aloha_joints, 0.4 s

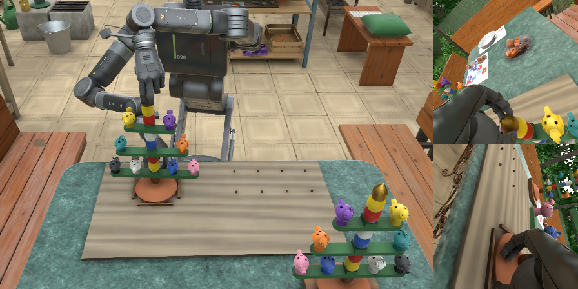R joints 49 33 -58 110 35 -60 -16, 509 -62 47, 49 -15 -86, 33 94 2, 40, tips 14 19 124, 23 75 125, 6 75 126, -10 40 66, -21 39 60. L joints 124 -3 -96 56 82 -94 78, 580 -34 384, 0 0 -100, -92 -40 0, 23, tips 15 -28 124, 24 -66 125, 7 -67 125, -10 -40 62, -21 -39 56. Torso joints 250. Base. Camera 1520 297 999, -77 -10 -63, -14 99 2
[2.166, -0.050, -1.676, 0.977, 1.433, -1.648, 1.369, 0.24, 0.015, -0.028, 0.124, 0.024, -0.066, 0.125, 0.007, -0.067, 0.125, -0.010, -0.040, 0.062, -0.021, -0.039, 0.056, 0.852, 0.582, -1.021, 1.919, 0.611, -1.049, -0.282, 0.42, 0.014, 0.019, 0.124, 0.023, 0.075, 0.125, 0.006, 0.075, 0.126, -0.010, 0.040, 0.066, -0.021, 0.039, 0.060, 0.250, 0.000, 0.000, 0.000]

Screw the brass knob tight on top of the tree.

[2.147, 0.026, -1.629, 1.062, 1.426, -1.552, 1.207, 0.09, 0.016, -0.050, 0.117, 0.022, -0.055, 0.122, 0.006, -0.057, 0.122, -0.010, -0.040, 0.058, -0.020, -0.039, 0.053, 0.854, 0.576, -1.028, 1.894, 0.614, -1.054, -0.288, 0.48, 0.014, 0.019, 0.124, 0.024, 0.074, 0.125, 0.007, 0.086, 0.129, -0.010, 0.040, 0.066, -0.021, 0.040, 0.059, 0.250, 0.000, 0.000, 0.000]
